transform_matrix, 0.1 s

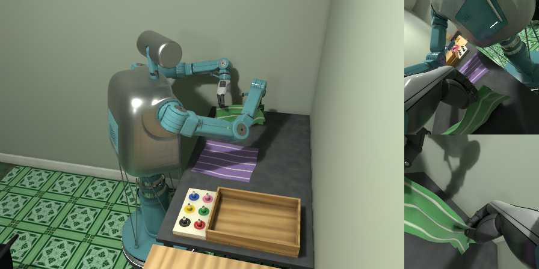R 636 -21 130, 9 2 -100, 62 78 7, 1, tips 16 43 123, 20 58 125, 4 60 124. L 481 87 129, 3 -12 -99, 62 78 -7, 0, tips 16 -45 122, 21 -58 124, 5 -58 124. Base. Camera -293 -1305 1072, 34 74 -58, 90 -44 -4
right matrix: -0.778 0.622 0.086 0.636 0.626 0.779 0.024 -0.021 -0.052 0.073 -0.996 0.130; gripper: 0.001; thumb: 0.016 0.043 0.123; index: 0.020 0.058 0.125; middle: 0.004 0.060 0.124
left matrix: -0.786 0.617 0.034 0.481 0.610 0.784 -0.119 0.087 -0.100 -0.073 -0.992 0.129; gripper: 0.000; thumb: 0.016 -0.045 0.122; index: 0.021 -0.058 0.124; middle: 0.005 -0.058 0.124
base: 0.000 0.000 0.000

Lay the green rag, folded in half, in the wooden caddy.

right matrix: -0.838 0.537 0.099 0.638 0.539 0.842 0.001 -0.045 -0.083 0.055 -0.995 0.173; gripper: 0.000; thumb: 0.016 0.048 0.121; index: 0.020 0.052 0.123; middle: 0.004 0.059 0.123
left matrix: -0.838 0.535 0.105 0.481 0.521 0.842 -0.137 0.062 -0.162 -0.060 -0.985 0.174; thumb: 0.017 -0.047 0.120; index: 0.021 -0.053 0.122
